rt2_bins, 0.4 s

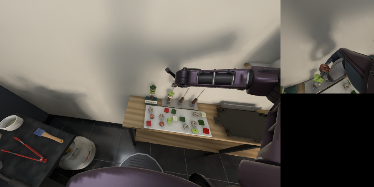R 555 -147 217, 26 22 -94, 71 -71 3, 14, tips 13 20 104, 13 55 105, 6 38 52, -9 35 47, -18 35 43. Base. Head 8 52. Camera 126 9 642, 61 9 -79, 14 -99 0

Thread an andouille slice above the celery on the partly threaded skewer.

0 128 128 106 128 128 128 255 128 128 128 128 128 128 128 128 128 128 128 128 128 128 128 128 128 128 128 128
